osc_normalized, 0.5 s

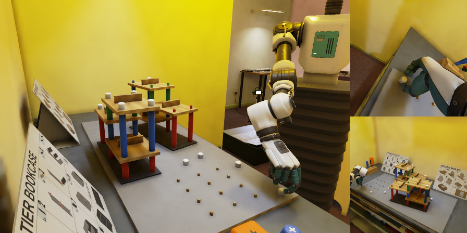R 620 -1 48, 0 0 -100, 50 86 0, 30, tips 15 24 124, 24 70 125, 6 69 125, -10 40 66, -21 39 59. Base. Camera 1311 93 450, -78 -55 -30, -58 81 1

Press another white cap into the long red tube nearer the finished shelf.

[0.001, -0.004, -0.081, -0.004, -0.007, 0.000, 0.66, 0.000, 0.036, 0.000, -0.003, -0.051, 0.000, 0.003, -0.067, 0.000, 0.000, 0.000, 0.000, 0.000, 0.000, 0.000, 0.000, 0.000, 0.000]
